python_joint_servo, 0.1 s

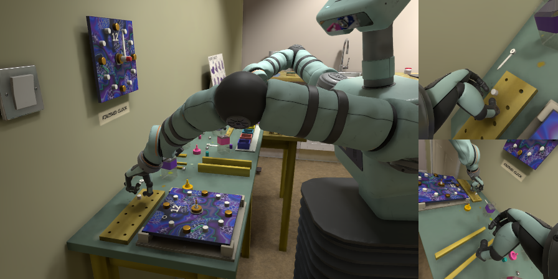R joints 110 103 -94 140 -111 49 -137, 417 -209 138, -7 25 -97, 96 29 0, 16, tips 13 19 90, 14 60 91, 5 36 62. L joints 115 31 -119 72 95 -36 70, 662 33 19, -1 1 -100, -96 28 1, 10, tips 15 -23 91, 14 -56 92, 5 -36 62. Torso joints 187. Base. Camera 399 702 430, 9 -94 -34, -100 -9 -1
right.servo_j([1.914, 1.790, -1.647, 2.446, -1.931, 0.860, -2.385])
right.gripper.move(0.016)
right.move_thumb(0.013, 0.019, 0.090)
right.move_index(0.014, 0.060, 0.091)
right.move_middle(0.005, 0.036, 0.062)
left.servo_j([2.008, 0.543, -2.084, 1.250, 1.666, -0.634, 1.220])
left.gripper.move(0.010)
left.move_thumb(0.015, -0.023, 0.091)
left.move_index(0.014, -0.056, 0.092)
left.move_middle(0.005, -0.036, 0.062)
torso.move(0.187)
base.move(0.000, 0.000, 0.000)

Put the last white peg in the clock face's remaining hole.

right.servo_j([1.915, 1.788, -1.647, 2.447, -1.932, 0.861, -2.381])
right.move_middle(0.005, 0.037, 0.062)
left.servo_j([1.983, 0.488, -2.099, 1.191, 1.640, -0.644, 1.301])
left.move_middle(0.005, -0.036, 0.061)
